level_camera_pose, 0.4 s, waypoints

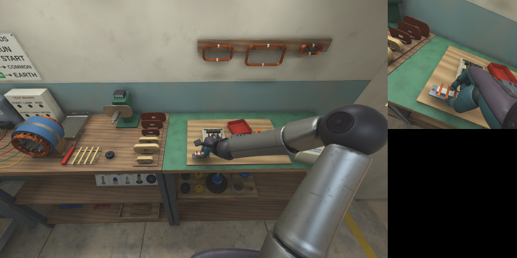R 43 667 529, -32 94 6, 3 -5 100, 3, tips 14 33 124, 16 58 126, 6 45 63, -10 43 56, -22 42 51. Camera 731, 0 69 72, 100 0 0
R511667382468594506503495600003t500500500i500500500m500500500r500500500l500500500

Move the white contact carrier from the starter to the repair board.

R509668380467594507503494600000t501510497i502488496l501500501
